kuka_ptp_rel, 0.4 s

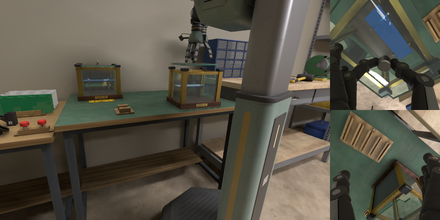R joints 124 60 -127 117 -77 11 -60, 454 -351 1062, -1 -1 -100, -92 -38 1, 126, tips 0 -75 145, 23 74 147, 0 74 147, -23 74 147. L joints 107 -12 -102 108 -71 11 -34, 318 -132 1034, 0 0 -100, 44 -90 0, 16, tips 0 17 144, 23 -79 145, 0 -17 146, -23 -77 145. Torso joints 825. Base. Camera -314 620 1027, 72 -62 -29, -65 -76 3

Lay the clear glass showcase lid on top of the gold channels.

R: PTP_REL {A1 0.04, A2 0.09, A3 0.00, A4 0.10, A5 -0.02, A6 -0.03, A7 0.01}
L: PTP_REL {A1 -0.63, A2 -0.89, A3 -0.26, A4 0.27, A5 0.16, A6 -0.85, A7 1.05}
L: GRIP(1.4)
